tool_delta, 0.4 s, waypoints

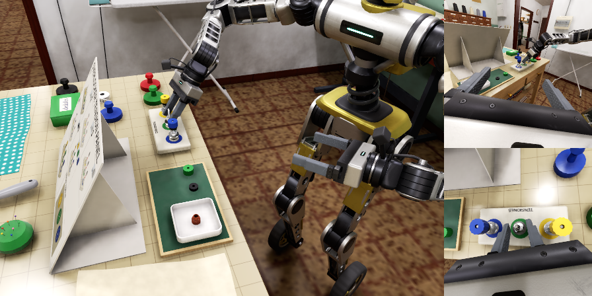R -144 598 896, -50 82 -27, -46 1 89, 34. L 197 475 596, -83 7 55, 56 14 82, 110. Base. Camera 656, 1 63 78, 100 -2 0

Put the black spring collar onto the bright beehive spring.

R521494470500501499503 L500500500 B500500500
